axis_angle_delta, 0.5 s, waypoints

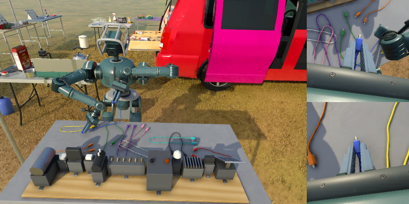R 452 -174 41, 38 -52 -76, -81 -59 1, 12. L 403 47 262, 53 -36 -77, -55 -83 1, 12. Base. Camera 1443 299 894, -85 0 -52, -1 100 2

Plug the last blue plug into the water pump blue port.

right position: 2.7 5.5 15.3; rotation: -0.02 -0.04 1.00 17.3; gripper: 0.0
left position: 8.7 9.9 -1.6; rotation: -0.01 -0.08 1.00 11.9; gripper: 0.0
base: 0.0 0.0 0.0
